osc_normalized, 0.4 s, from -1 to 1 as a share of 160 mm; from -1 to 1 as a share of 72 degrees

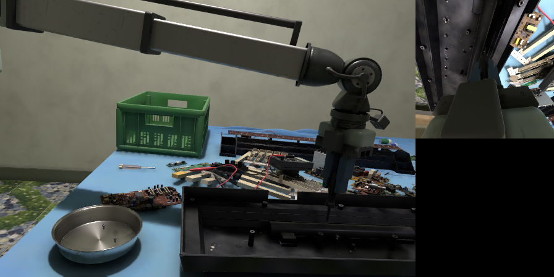R 1065 -289 112, 0 0 -100, -47 88 0, 18. Camera 746 -846 342, 9 96 -26, 99 -7 8

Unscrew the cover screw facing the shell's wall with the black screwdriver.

[0.003, -0.008, -0.050, 0.001, 0.000, -0.316, 0.79]
